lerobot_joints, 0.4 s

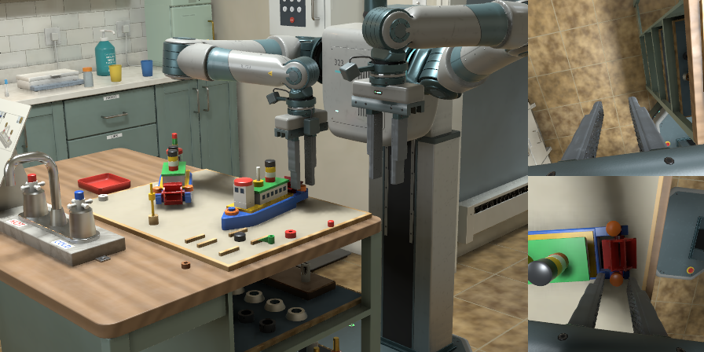R joints 96 5 -92 116 95 -86 22, 417 83 70, 0 0 -100, -100 4 0, 35. L joints 128 56 -124 80 -70 92 17, 624 500 210, 0 0 -100, -4 -100 0, 40. Torso joints 628. Base. Camera 1737 1391 611, -65 -71 -27, -73 68 -3
{"right_j1.pos": 96.2, "right_j2.pos": 5.3, "right_j3.pos": -91.6, "right_j4.pos": 115.6, "right_j5.pos": 95.0, "right_j6.pos": -86.2, "right_j7.pos": 22.4, "right_grip.pos": 27, "left_j1.pos": 127.5, "left_j2.pos": 55.6, "left_j3.pos": -123.8, "left_j4.pos": 80.4, "left_j5.pos": -70.2, "left_j6.pos": 91.7, "left_j7.pos": 16.7, "left_grip.pos": 31, "t1.pos": 628.0, "forward.pos": 0.0, "left.pos": 0.0, "turn_left.pos": 0.0}

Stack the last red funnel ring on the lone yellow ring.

{"right_j1.pos": 101.7, "right_j2.pos": 3.9, "right_j3.pos": -86.0, "right_j4.pos": 108.5, "right_j5.pos": 102.4, "right_j6.pos": -90.6, "right_j7.pos": 19.2, "right_grip.pos": 27, "left_j1.pos": 127.5, "left_j2.pos": 55.6, "left_j3.pos": -123.8, "left_j4.pos": 80.3, "left_j5.pos": -70.2, "left_j6.pos": 91.7, "left_j7.pos": 16.6, "left_grip.pos": 31, "t1.pos": 628.0, "forward.pos": -0.1, "left.pos": 0.0, "turn_left.pos": 0.0}
